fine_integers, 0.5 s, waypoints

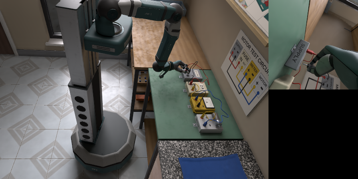R 551 237 880, 94 -14 -30, 19 97 14, 0, tips 16 35 124, 16 57 125, 7 45 63. Base. Camera 303 -863 1762, -7 68 -73, 98 19 8
55089,23691,87984,2706,18559,-33,39,1559,3524,12376,1616,5675,12532,680,4451,6255,0,0,0

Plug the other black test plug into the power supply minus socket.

55135,23720,86941,2696,18565,-16,0,1933,6434,11039,2205,2881,11040,675,4396,6311,1,0,1
